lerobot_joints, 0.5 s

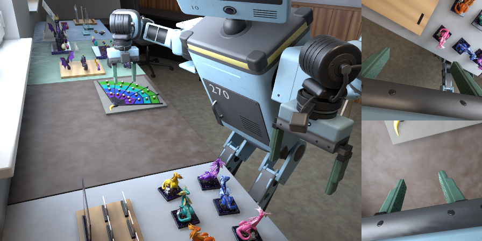R joints 113 87 -64 138 -76 103 -23, 320 -366 976, 0 1 -100, -96 26 0, 59. L joints 34 111 12 118 116 -93 31, 368 428 1050, 0 0 -100, 0 -100 0, 110. Torso joints 370. Base. Camera 834 655 1388, -55 -70 -46, -80 60 3
{"right_j1.pos": 113.0, "right_j2.pos": 87.5, "right_j3.pos": -64.3, "right_j4.pos": 137.7, "right_j5.pos": -75.5, "right_j6.pos": 102.6, "right_j7.pos": -22.8, "right_grip.pos": 54, "left_j1.pos": 33.9, "left_j2.pos": 111.1, "left_j3.pos": 11.6, "left_j4.pos": 118.4, "left_j5.pos": 115.9, "left_j6.pos": -93.3, "left_j7.pos": 30.5, "left_grip.pos": 100, "t1.pos": 369.9, "forward.pos": 0.0, "left.pos": 0.0, "turn_left.pos": 0.0}

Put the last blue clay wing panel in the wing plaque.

{"right_j1.pos": 134.3, "right_j2.pos": 54.1, "right_j3.pos": -84.2, "right_j4.pos": 131.8, "right_j5.pos": -71.4, "right_j6.pos": 96.8, "right_j7.pos": 4.7, "right_grip.pos": 54, "left_j1.pos": 33.9, "left_j2.pos": 111.1, "left_j3.pos": 11.6, "left_j4.pos": 118.4, "left_j5.pos": 116.0, "left_j6.pos": -93.3, "left_j7.pos": 30.6, "left_grip.pos": 100, "t1.pos": 369.7, "forward.pos": -0.2, "left.pos": -0.1, "turn_left.pos": 0.0}
